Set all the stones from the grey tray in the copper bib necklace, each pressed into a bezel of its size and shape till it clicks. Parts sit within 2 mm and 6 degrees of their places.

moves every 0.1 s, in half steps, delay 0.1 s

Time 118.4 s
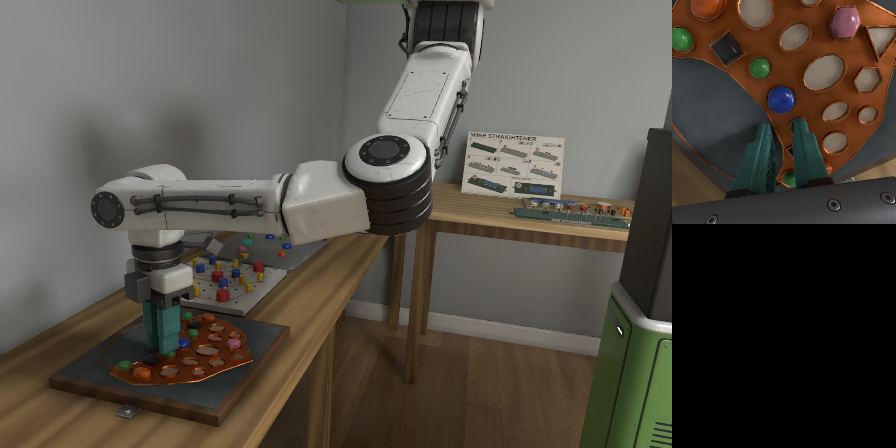C516 R441602423500600500580500440021e518531395

R503488505500502500500
R507472528502512501500
R513464554502522501500
R519468581500532500500
R523474595500538500500e475492504
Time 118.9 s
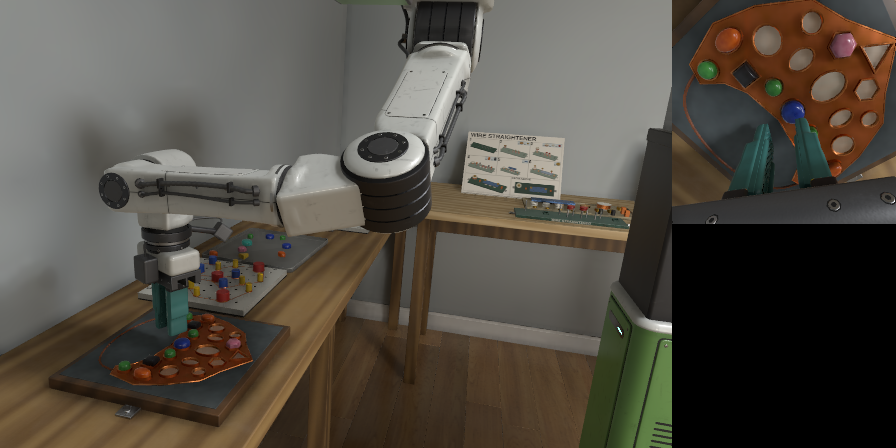C516 R443597431500600500573500432024e518530395

R525484602500540500500e468494509
R525492602500538500500e463500515
R525498605500538500500e458506524
R524498603500538500500e454508529
R525498605501540498500e448508535
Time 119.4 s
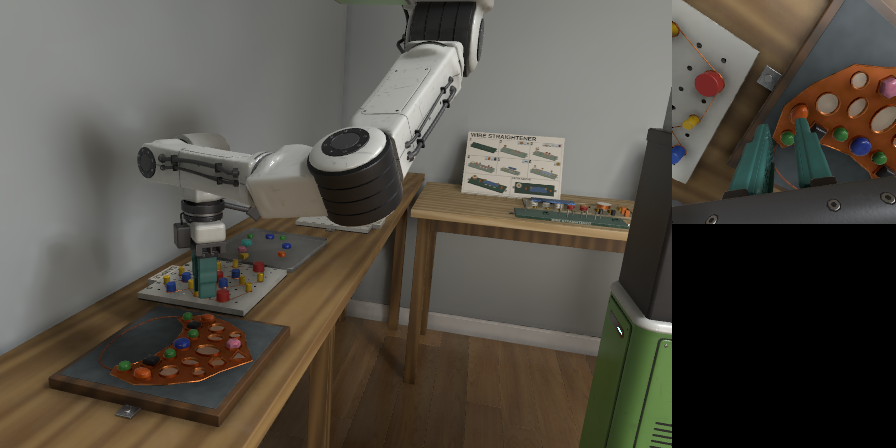C516 R450594458500600499545500411024e509529398

R525500602501540498500e444508539
R525500602500538500500e442510545
R524500603500538500500e440510551
R525500605500538500500e439510558
R527500603500538500500e439508563
